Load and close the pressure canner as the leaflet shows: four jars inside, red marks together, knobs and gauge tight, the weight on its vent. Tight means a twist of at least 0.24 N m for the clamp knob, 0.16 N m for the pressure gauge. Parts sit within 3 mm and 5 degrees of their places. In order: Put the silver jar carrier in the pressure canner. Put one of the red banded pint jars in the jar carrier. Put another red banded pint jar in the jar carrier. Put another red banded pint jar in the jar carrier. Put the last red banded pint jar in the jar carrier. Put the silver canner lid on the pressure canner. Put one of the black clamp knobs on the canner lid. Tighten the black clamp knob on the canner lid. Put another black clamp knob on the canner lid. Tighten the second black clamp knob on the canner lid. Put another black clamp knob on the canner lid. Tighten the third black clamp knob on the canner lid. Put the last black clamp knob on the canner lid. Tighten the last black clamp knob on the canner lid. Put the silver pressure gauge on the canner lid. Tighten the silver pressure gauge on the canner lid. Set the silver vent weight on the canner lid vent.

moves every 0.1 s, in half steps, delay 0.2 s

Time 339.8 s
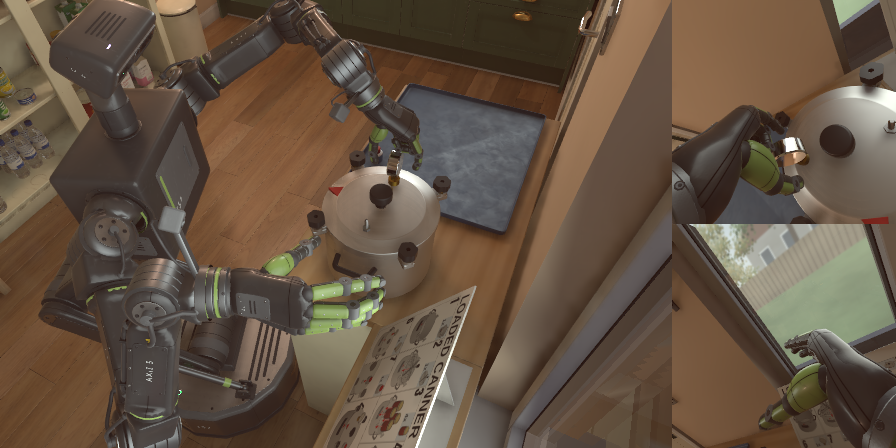C550 R498625337575525561566480427096t515488623i521606624m504606625r487607622l472604602e421689307 L522670427500600502402500521045t515495624i515412625m506457574r490460566l479460558e472630505

L496498503502390501500e499490388
L496500503501394503500e493498387
L495500502501402503500
L495502502502414501500e491520404
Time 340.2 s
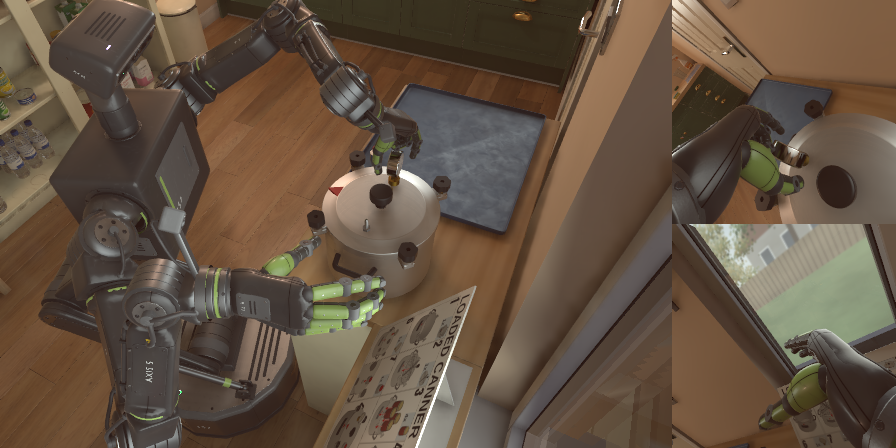C550 R498625337575525561566480427096t515488623i521606624m504606625r487607622l472604602e421689307 L522670427500600502418501443045t515495624i515412625m506457574r490460566l478461559e472625484

L496500503502450501500
L496498503500484500500
hold
hold
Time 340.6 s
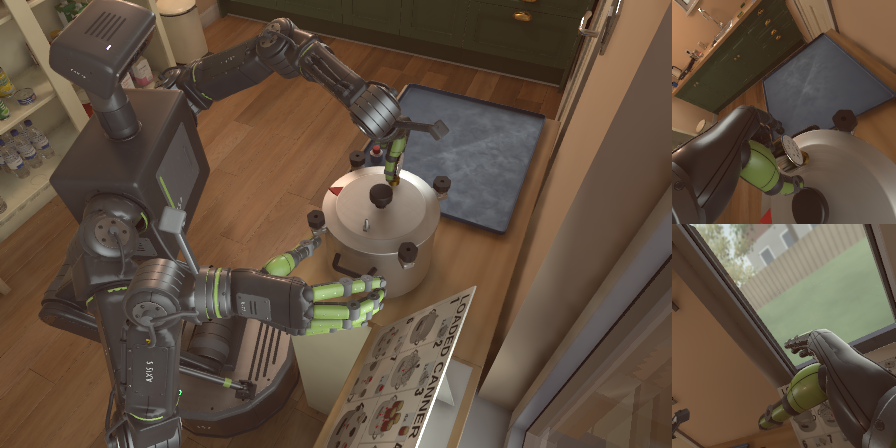C550 R498625336575525561566481427096t515488623i521606624m504606625r487607622l472604602e421689307 L522670427499600502464502407045t515495624i515412625m506457574r490460566l478461559e470627466

hold
Lt500499500i499502500
Lt500488500i499513500
L498500504i500513500
L498502504500502500500t500489500i500511500
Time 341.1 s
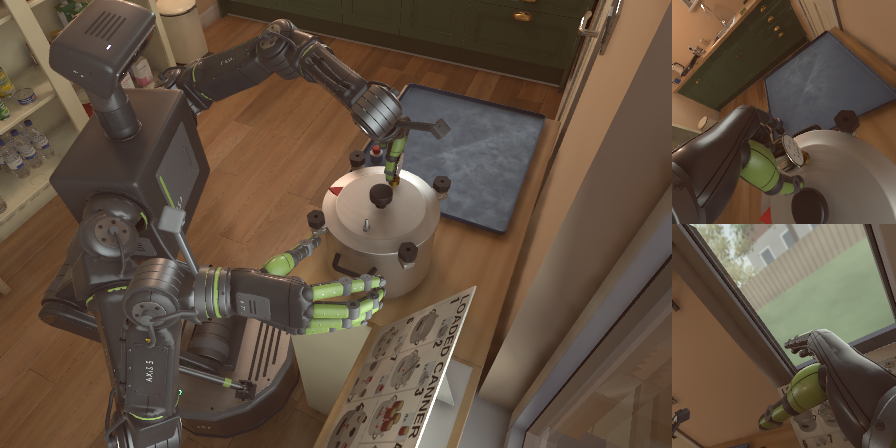C550 R498625337575525561566480427096t515488623i521606624m504606625r487607622l472604602e421689307 L522670427499600502465502406045t515495624i515412625m506457574r490460566l478461559e470627466

L498502504t500501500i500502500
Lt501494499i501508499m500500499r500500498l501500499
L498502504500506500500t501487498i502515497m500500497r500500497l501499497
L498500504499528502500t501484498i502517497
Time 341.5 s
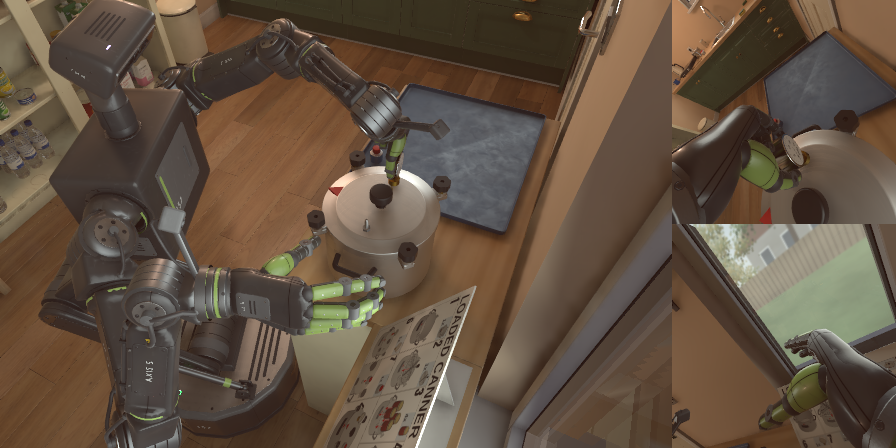C550 R498625337575525561566480427096t515488623i521606624m504606625r487607622l472604602e421689307 L522670427499600502464502407033t515487625i514422626m506457573r490460566l478461559e470627467

L497498501499552502500t500481497i502518497m500500497r500500497l501500497
L497498501498578499500m500500497r500500497l501500498
L497498501498598499500m500500497l500500498e499480595
L497498501500606500500m500500497r500500497l500500498
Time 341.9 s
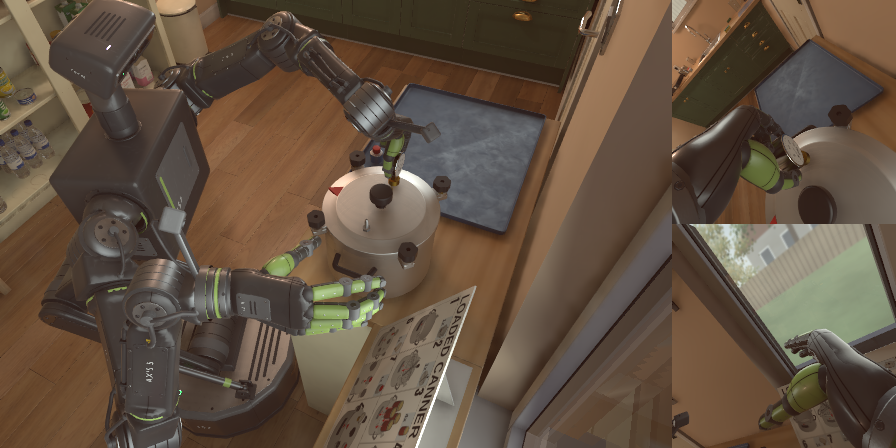C550 R498625337575525561566480427096t515488623i521606624m504606625r487607622l472604602e421689307 L522670427498600503446501416031t516486624i515423625m506457570r490460563l479460556e471625472

L499498502499608502500
L499498502499608502500t500483498m500500497r500499497l500499498
L499498502497606501500
L498500504497608501500
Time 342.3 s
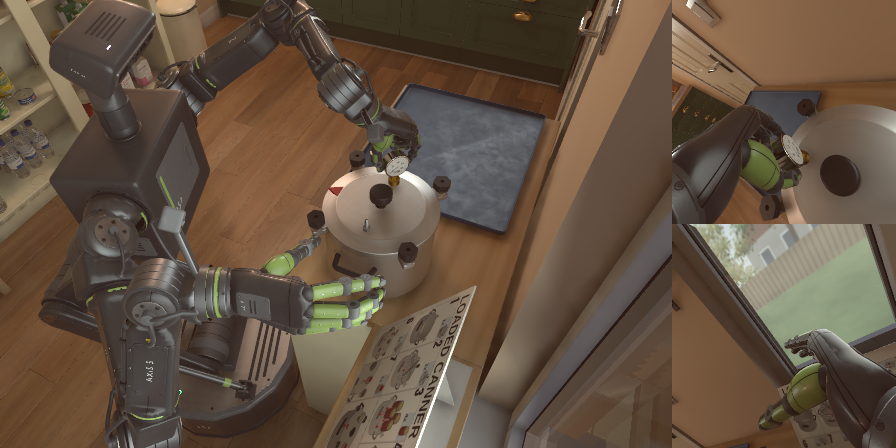C550 R498625337575525561566480427096t515488623i521606624m504606625r487607622l472604602e421689307 L522670427499600503403500477031t515485624i515423625m506457566r490460559l479460554e471624494

L498500504499608502500m500499498r500499499l500499499
L498500504499602502500
L498500504499598502500
L498500504499600502500m500499499r500499499l500499499
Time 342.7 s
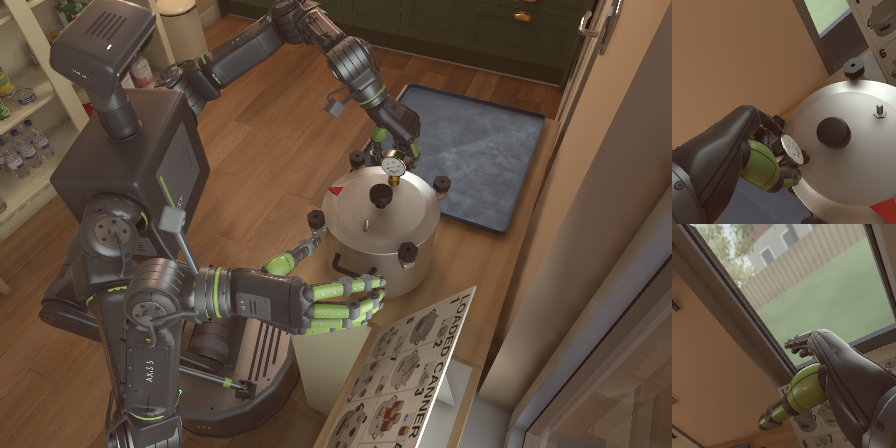C550 R498625337575525561566480427096t515488623i521606624m504606625r487607622l472604602e421689307 L522670427500600503416499554031t515485624i515423625m506456564r490459557l478459552e472635510

L498502504500600504500
L498502504498572504500
L498502504499532502500r499499499
hold
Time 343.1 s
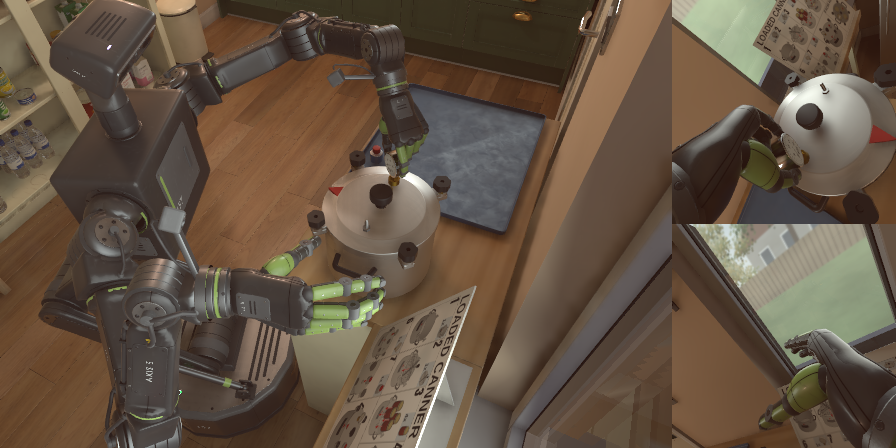C550 R498625337575525561566480427096t515488623i521606624m504606625r487607622l472604602e421689307 L522670426501600502475498597031t515485624i515423625m506455562r490458556l478458551e477646509

hold
L498500504t500485498i502517497
L499498502500500500500t500493499i501508499
Lt500501500i500499500
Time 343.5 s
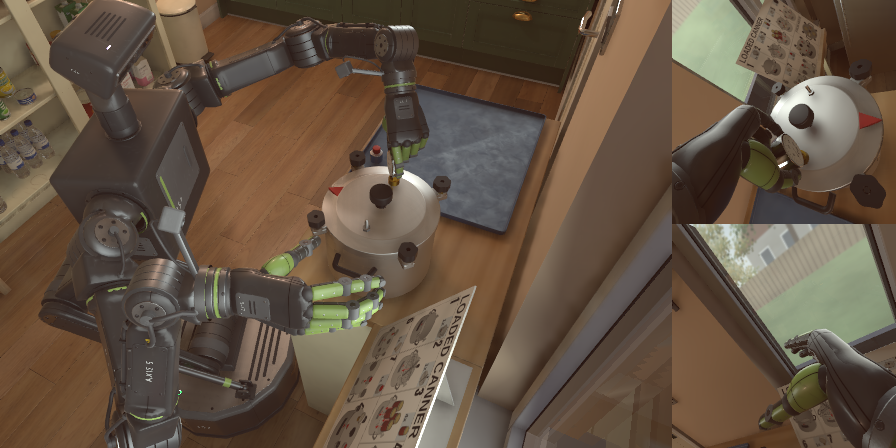C550 R498625337575525561566480427096t515488623i521606624m504606625r487607622l472604602e421689307 L522670426500600501489499599032t515485624i515423625m506455562r490457556l478458551e478647507

L497496501501498498500t500502500i500497500
Lt500504500i500496500
L499498502500500500500t500509500i500490500m500501504r500501502l500501501
L498498504i500492500m500501506r500502506l501502505
Lt500504500m500500506r500500505l501503505
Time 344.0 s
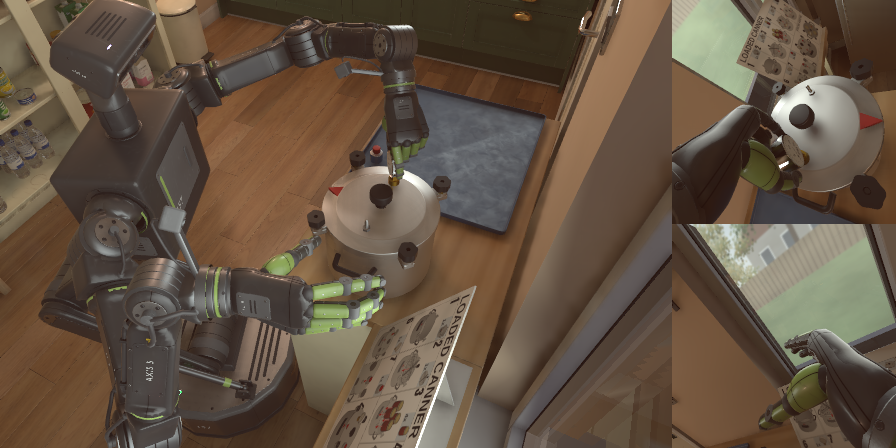C550 R498625337575525561566480427096t515488623i521606624m504606625r487607622l472604602e421689307 L522670426501600501488499599037t515489624i514419625m506455562r490457556l478458551e478647507

Lm500500506r500501503l500501504
Lm500500505r500500502l500500503
Lm500501505r500500502
Lr500500502
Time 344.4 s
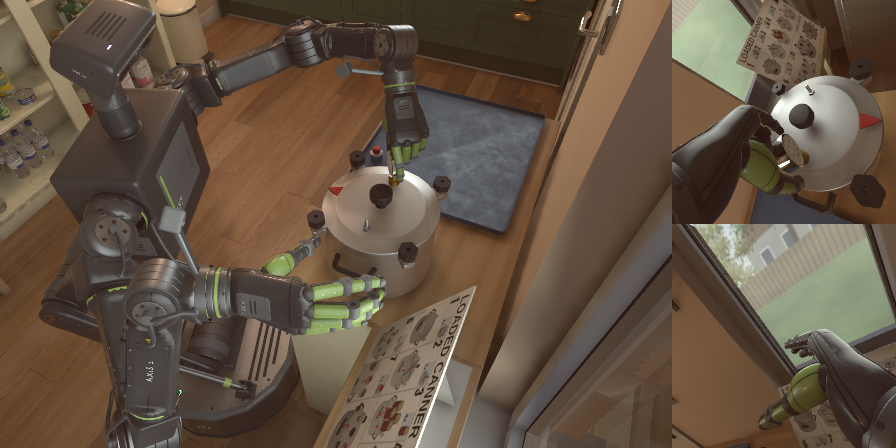C550 R498625337575525561566480427096t515488623i521606624m504606625r487607622l472604602e421689307 L522670426501600501489499599046t515495624i514412625m506456570r490459561l478460556e478647507

Lr500500502l501500501
Lr500500502
L499498502r500500502l500500501
Lm500500501l500501501
Lr500501501
hold
Lt500489500i501512500
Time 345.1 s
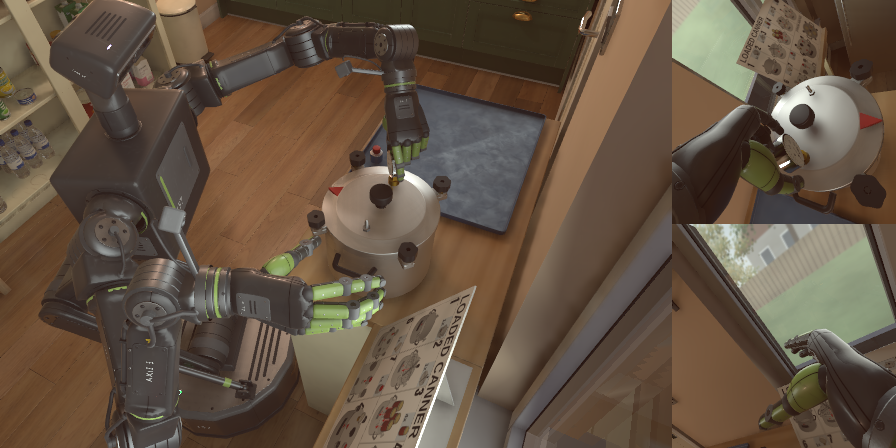C550 R498625337575525561566480427096t515488623i521606624m504606625r487607622l472604602e421689307 L522669426501600501489499599045t515495624i514412625m506457574r490460566l478461559e478647506

L496498503
L496498503498502499500t500490500i501512500
Lt500501500i500501500
Lt500496499i500506499m500500499r500500499
Lt500489498i501513498m500500497r500500497l501500497
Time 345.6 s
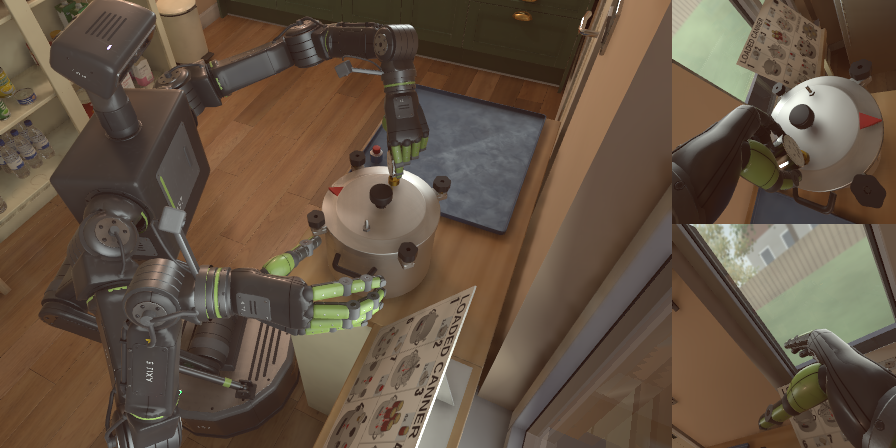C550 R498625337575525561566480427096t515488623i521606624m504606625r487607622l472604602e421689307 L522669426501600501490500599033t515487625i515421626m506457574r490460566l478461559e478647507

L498498504500516500500t501484498i502517497
L498498504500542500500m500500497r500500497
L499498502500546500500t501483498i502519497m500500497r500500497l501499497
L497498501500524500500m500500497
L496496503500506500500m500500497r500500497
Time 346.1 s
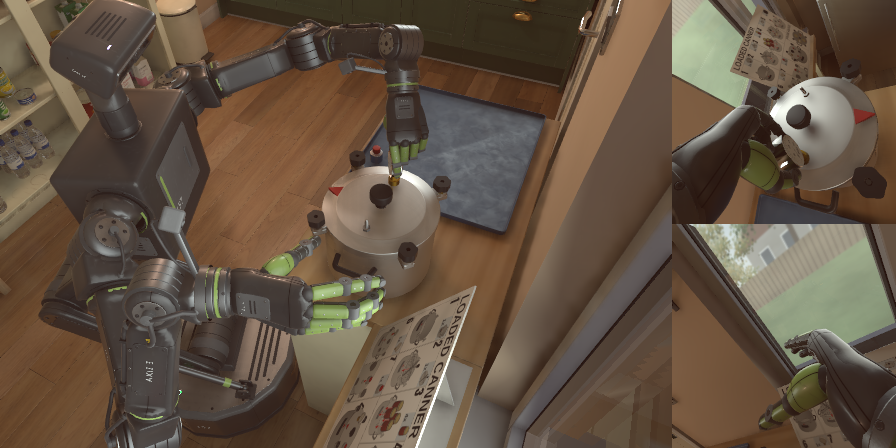C550 R498625337575525561566480427096t515488623i521606624m504606625r487607622l472604602e421689307 L522669426501600500504499600031t516485624i515422625m506457571r490460563l479461557e479648503

Lm500500497r500499497l500500498
hold
Lt500491499i501509499m500500499r500500499
Lt500501500i500501500m500500502r500501502l500500501
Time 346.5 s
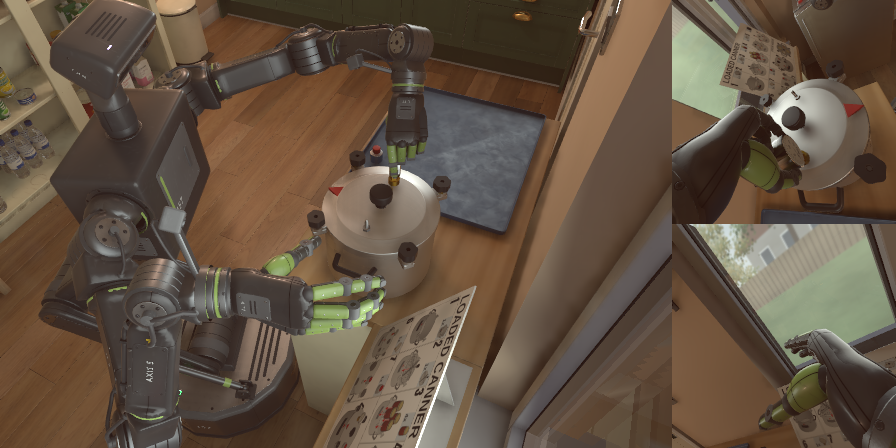C550 R498625337575525561566480427096t515488623i521606624m504606625r487607622l472604602e421689307 L522669426501600500515499599031t516486624i515423625m506457567r490460559l479460554e479649500

Lt500502500i500498500m500500502
L498496504500498500500t500504500i500496500
L498498504500484500500t500509500i500490500m500500502r500500502l501500502
L499498502500460500500t499507500m500500504l501501503
L499498502498436499500t499504500i500495500m500500505r500500502l500501504
L499498502498414499500r500500502l500500503
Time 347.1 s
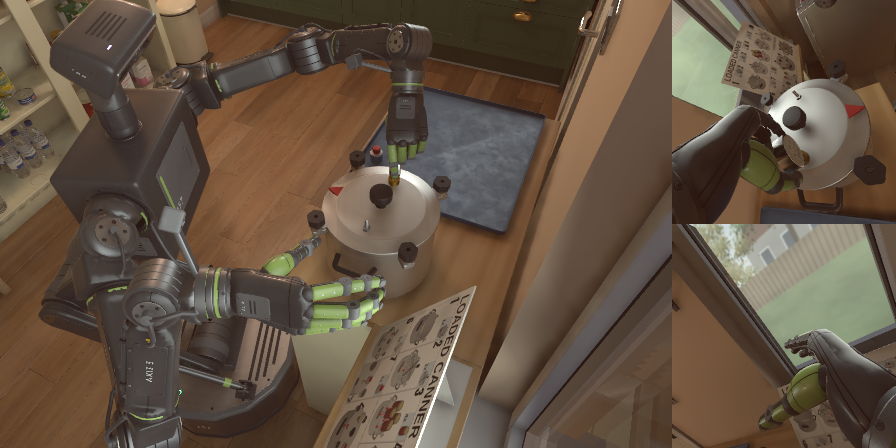C550 R498625337575525561566480427096t515488623i521606624m504606625r487607622l472604602e421689307 L522669426501600501510499600039t516491624i515417625m506457568r490460561l479460554e479648502

L497496501498404499500r500500502l500500502e477462542
L497496501498400499500t500499500m500500501r500500502l500500502
L497496501498400499500r500500502
L497498501497396501500
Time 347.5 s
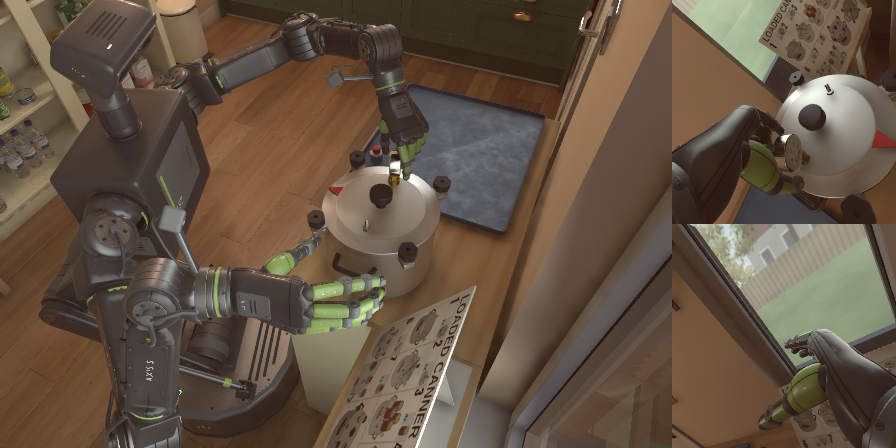C550 R498625337575525561566480427096t515488623i521606624m504606625r487607622l472604602e421689307 L522669427501600501453499588046t515495624i515412625m506457573r490460563l479461558e475644512

L497498501499396502500r500499501e493446451
L499498502500392500500
L499496502500390500500
L497496501500388500500e499468397
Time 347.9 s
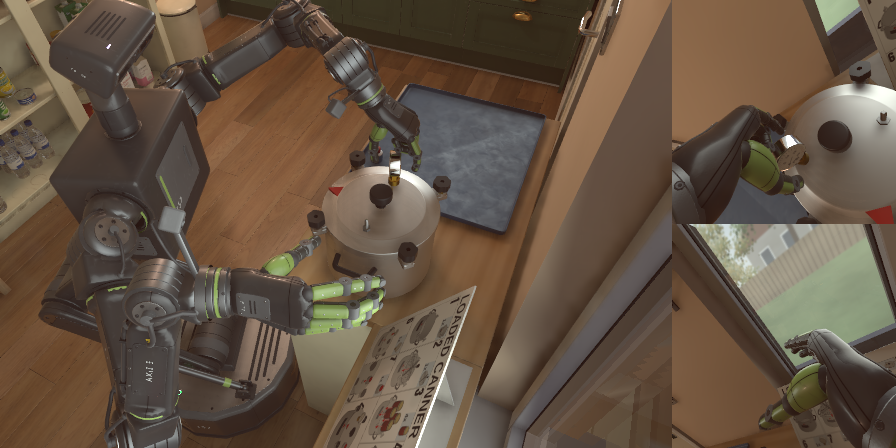C550 R498625337575525561566480427096t515488623i521606624m504606625r487607622l472604602e421689307 L521670427500600501405500531045t515494624i515412625m506457574r490460565l478461560e473633507

L497498501502388501500
L496498503502388501500e494490385
L496500503501392503500
L496500503501414503500e490508406
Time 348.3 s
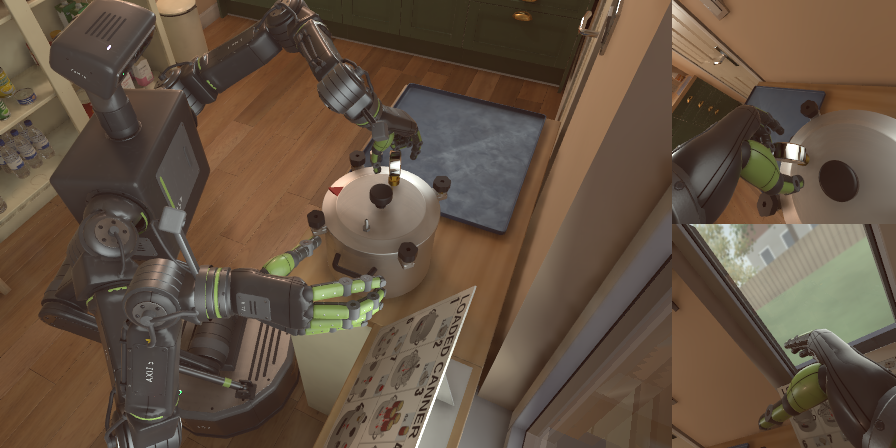C550 R498625337575525561566481427096t515488623i521606624m504606625r487607622l472604602e421689307 L522669427500600502413501451045t515494624i515412625m506457574r490460566l478461560e473626487

L495502502501436503500e481500422
L494498503500446500500e474492427
L495498502500450500500e467496418
L497494501500468500500e474500438
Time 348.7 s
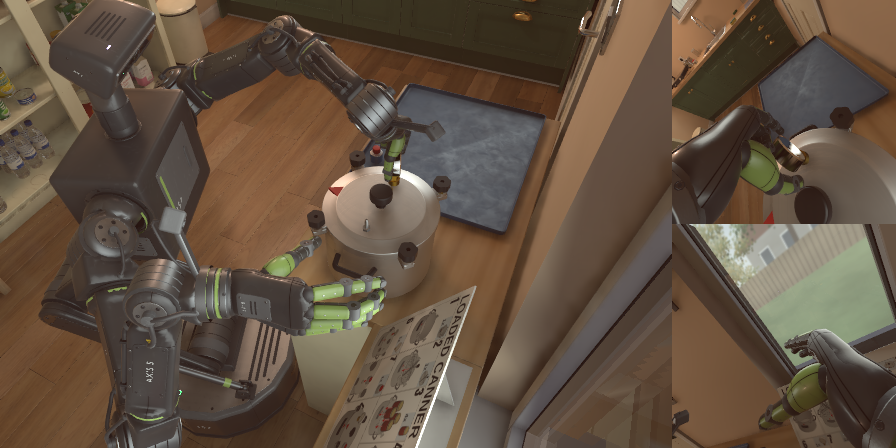C550 R498625337575525561566481427096t515488623i521606624m504606625r487607622l472604602e421689307 L522670427498600502461501408045t515494624i515412625m506457574r490460566l478461560e470627467

L498494499499488497500
hold
L497500505500500500500
L498498504t500497500i500503500
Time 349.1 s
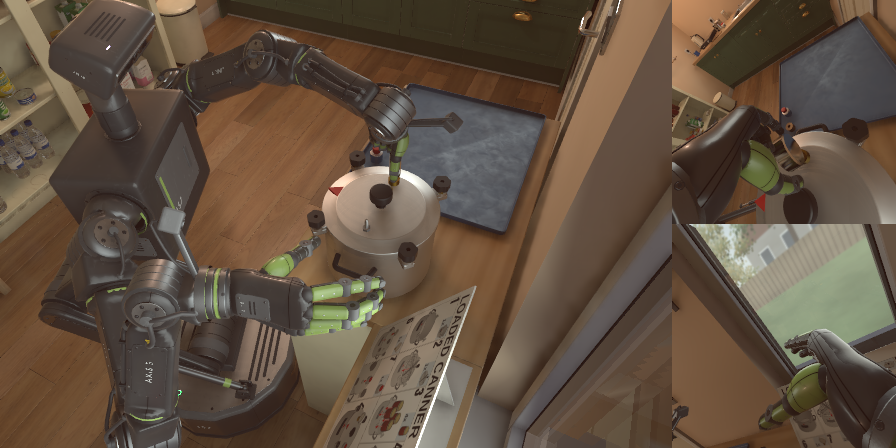C550 R498625336575525561566481427096t515488623i521606624m504606625r487607622l472604602e421689307 L522670427499600502486502401045t515494624i515412625m506457574r490460566l478461560e465625456

Lt500496500i500504500
L498500504t500496500i500504500
L499502506t500496500i500505500
Lt500496500i500505500
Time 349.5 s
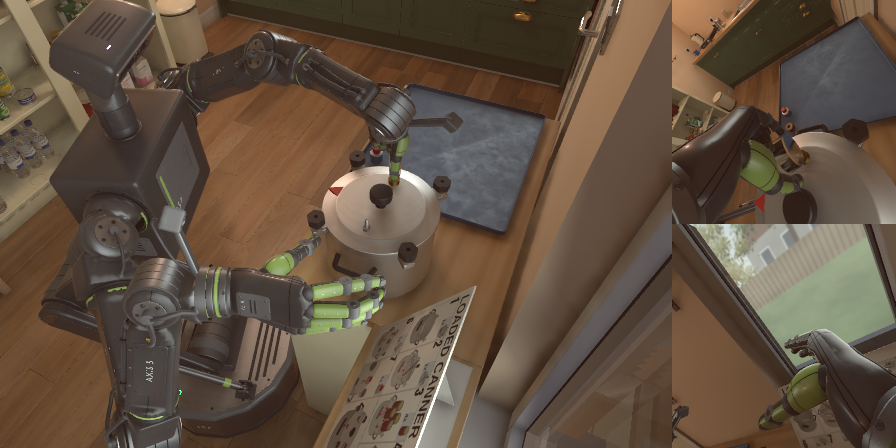C550 R498625337575525561566480427096t515488623i521606624m504606625r487607622l472604602e421689307 L522670427499600502486502401042t515492624i515414625m506457574r490460566l478461560e465626456

L497500505499502502500t500496500i500505500
Lt500497500i500505500
Lt500501500i500505500
L498498504500502500500t500499500i501502500
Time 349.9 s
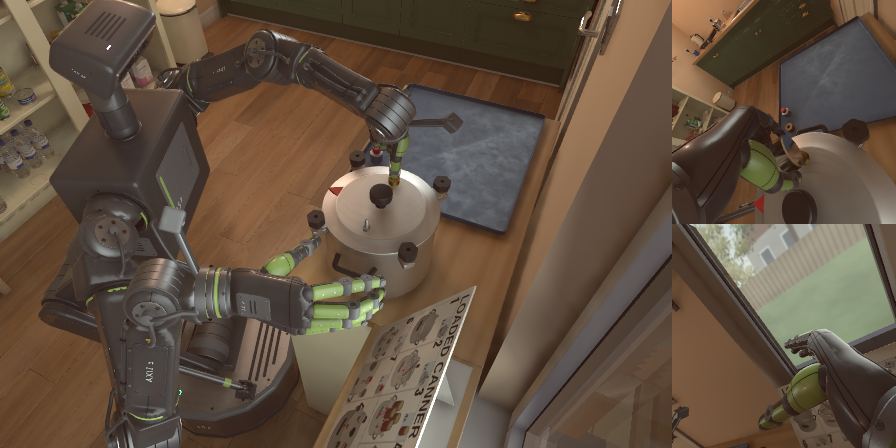C550 R498625337575525561566480427096t515488623i521606624m504606625r487607622l472604602e421689307 L522670427498600502485501401034t515488624i515420625m506457574r490460566l478461560e466626457

L498500504500524500500t500489499i501511499m500500499r500500499l501500498e507490529
L496500503500552500500t501478497i502519496m500500497r500500497e513482564
L496498503500558500500t501475495i503524494m500500497l501500497e516488570
L499496502498550499500m500500497r500500497
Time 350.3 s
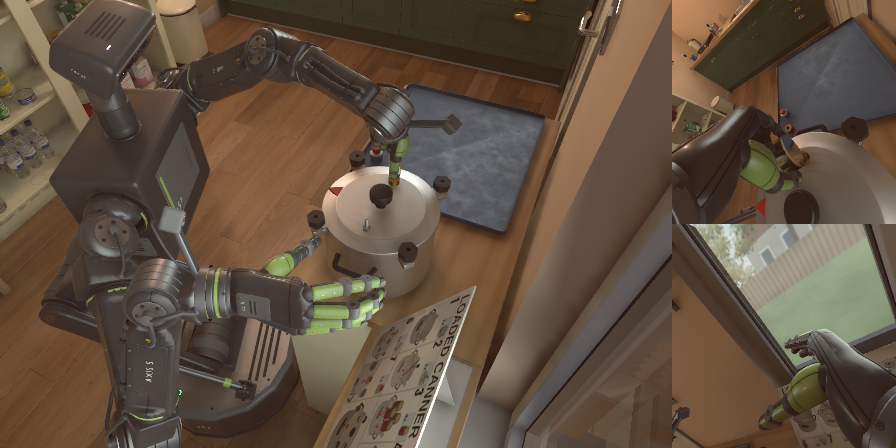C550 R498625337575525561566480427096t515488623i521606624m504606625r487607622l472604602e421689307 L522670428498600502482502402034t515488624i515422626m506457574r490460566l478461560e466624460

L499496502498540499500t498474495i504525494m500500497r500500497l501500497
L499496502501532498500t497474495m500500497
L499496502500520500500m500500497r500500497l500500498
Lm500500497l500500498
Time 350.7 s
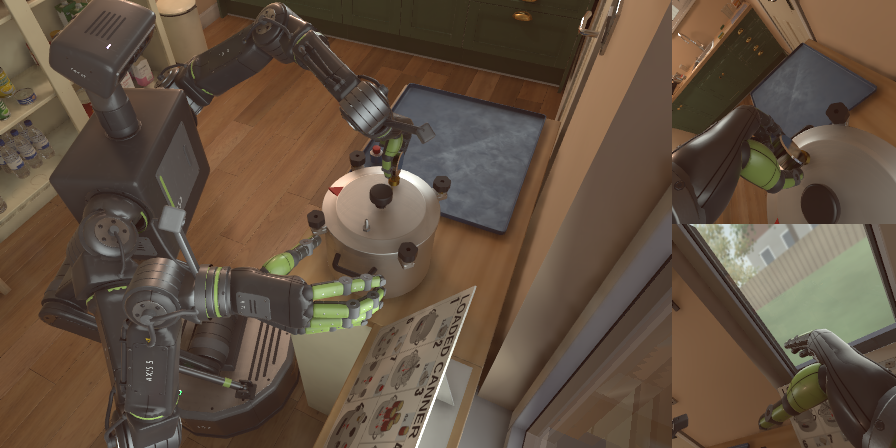C550 R498625337575525561566480427096t515488623i521606624m504606625r487607622l472604602e421689307 L522671428498600502443501418031t519486624i514424625m506457569r490460562l479461556e468621473

Lt496474495m500500497r499499497l500500498
hold
Lt495474495m500499498l500499499
L497496501500506500500
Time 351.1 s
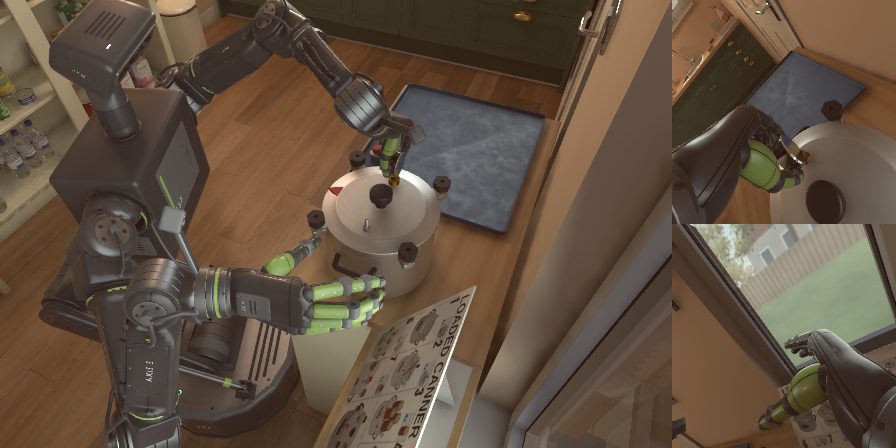C550 R498625337575525561566480427096t515488623i521606624m504606625r487607622l472604602e421689307 L522671428498600502437501422031t519486624i515424625m506457565r490460559l479461553e468621475

L497496501500512500500r500499499l500499499
hold
L497496501498506499500
Lt495475495m500499499r500499499l500499499
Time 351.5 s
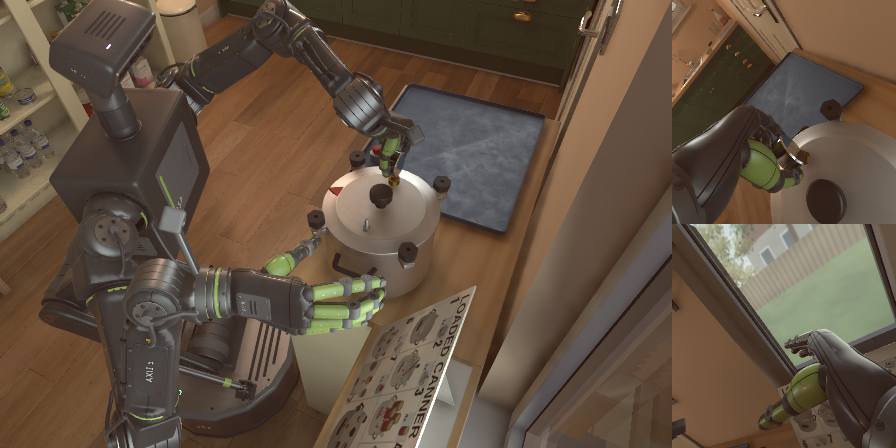C550 R498625337575525561566481427096t515488623i521606624m504606625r487607622l472604602e421689307 L522671428498600503435501424031t518486624i515424625m506456564r490459557l479460552e468621476

hold
Lt495478496i503522495
Lt498491499i501510499
Lt500501500i500499500m500501501r500501501l500501501
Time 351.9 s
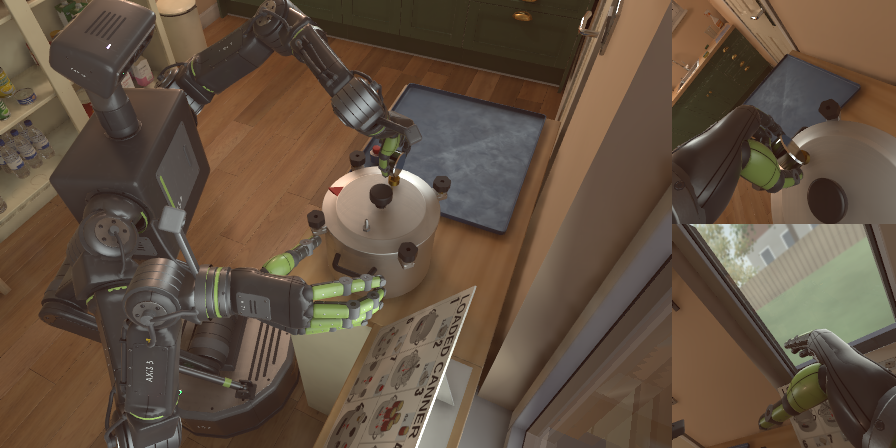C550 R498625337575525561566480427096t515488623i521606624m504606625r487607622l472604602e421689307 L522671428498600502433501426031t518485624i515423625m506455563r490458556l478459551e468620477

Lt500503500i500498500
L498496504t500505500i500496500
L498496504500500500500t499510500i501490500m500501504r500501502l501500502
L498498504t498507500i501490500m500500506r500501506l501502503
Li501494500m500500506l501501505
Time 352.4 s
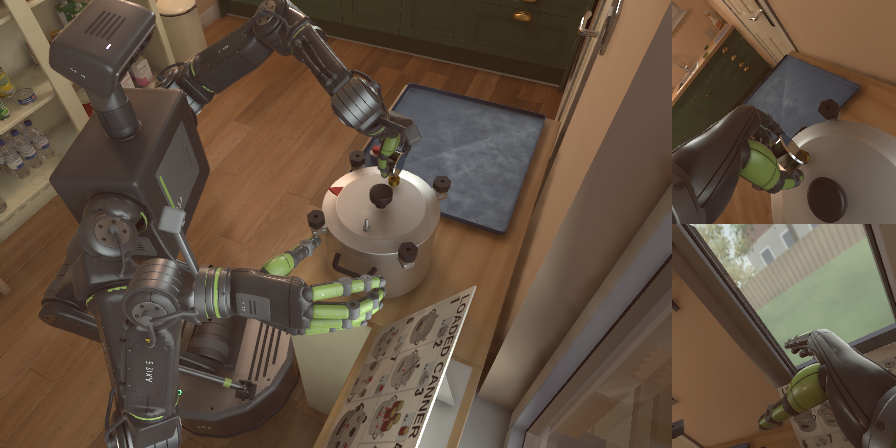C550 R498625337575525561566480427096t515488623i521606624m504606625r487607622l472604602e421689307 L522670427498600502433500426036t518488625i514420625m506456564r490459557l478460552e468620477

Li500499500m500500506l500501503
Lt499500500i500501500m500500505r500500502l501501502
Lr500500502l500500502
Lr500500502
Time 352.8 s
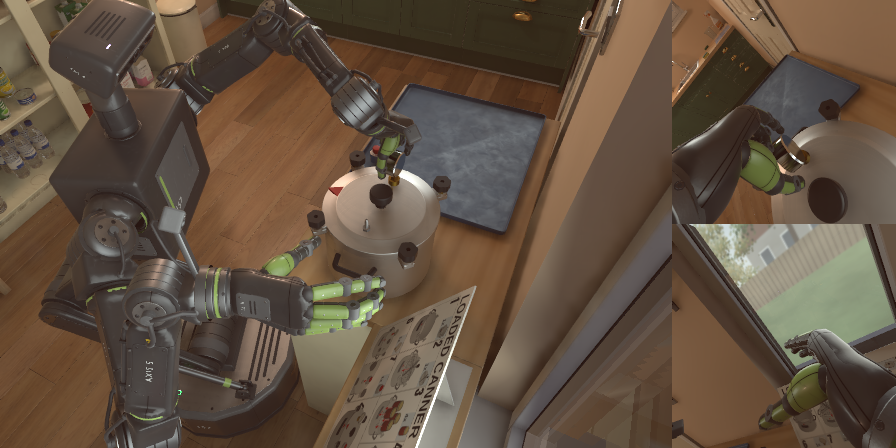C550 R498625337575525561566480427096t515488623i521606624m504606625r487607622l472604602e421689307 L522670427498600502433501426047t516495625i515411626m506456571r490460563l479461556e468620477

Lr500500502
Lt500497500i500503500l500500502
L498482504t500489500i500511500r500500501
L497462505i500511500
L496448525t500490500i500511500e483476511
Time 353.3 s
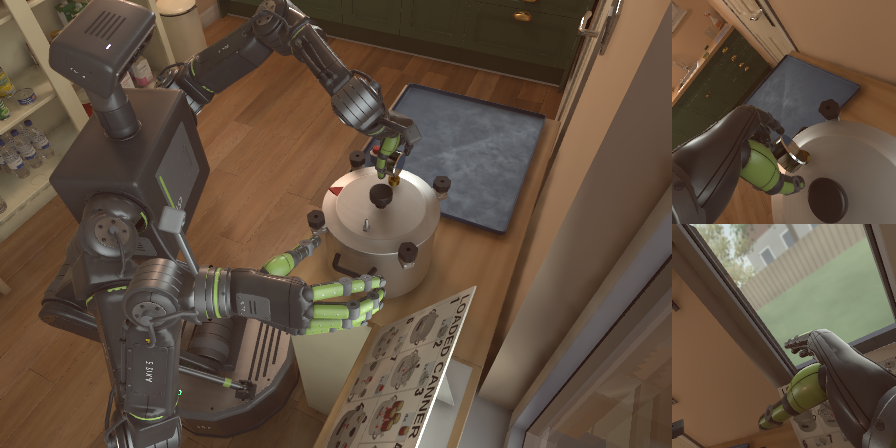C550 R498625337575525561566480427096t515488623i521606624m504606625r487607622l472604602e421689307 L522670427498600502433501426046t515495625i515412626m506456574r490460565l478461559e468620477

L493446551t500492500i500505500
L491472570495500493500t500498500i500504500
L489510578489498487500t500498500
L491528570483498482500t500497499i500505499l501500499
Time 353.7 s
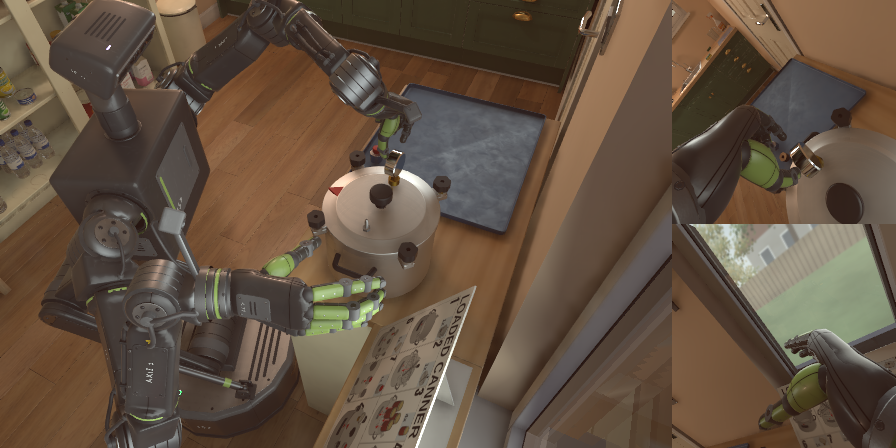C550 R498625336575525561566481427096t515488623i521606624m504606625r487607622l472604602e421689307 L521661433498600502433501426027t515482625i515425626m506456574r490460566l478461560e465616481

L492526553479498475500t500498500i500501500l501500500
L491522538477496471500e482502579
L490524535476494473500e481506574
L490526535476494473500
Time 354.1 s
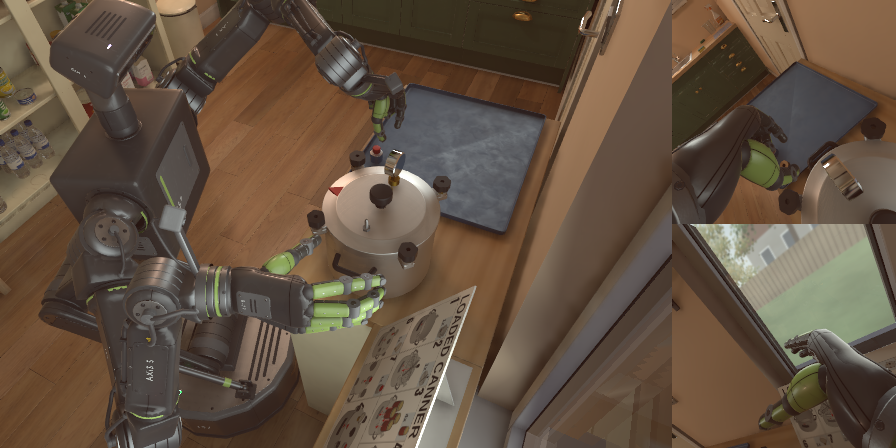C550 R498625337575525561566480427096t515488623i521606624m504606625r487607622l472604602e421689307 L520665446512599490434501425022t515479624i515428625m506456574r490460566l479461560e463615502

L492528539477494471500
L493532542479494472500
L491538545478494474500
L490550556484492480500
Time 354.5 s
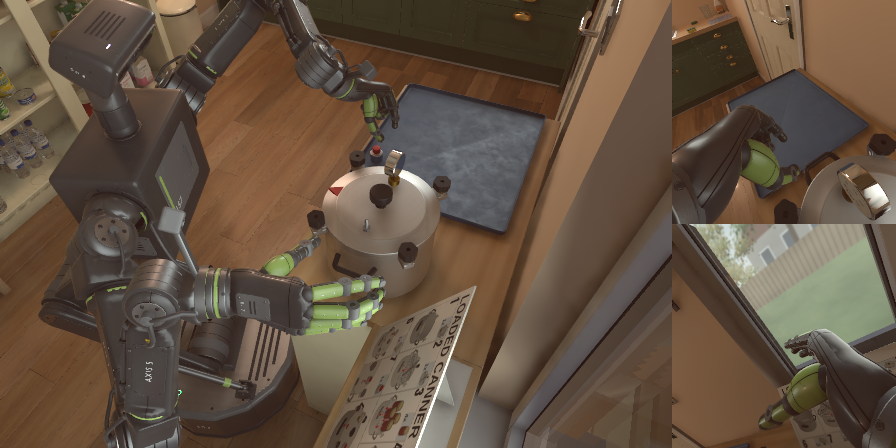C550 R498625337575525561566480427096t515488623i521606624m504606625r487607622l472604602e421689307 L520670453533591474437501422023t515479625i515427626m506456574r490460566l479461560e459618518

L489564571491488488500
L489570578500484496500e494558553
L491570579507484504500e497560544
L492572582507484504500e492568548
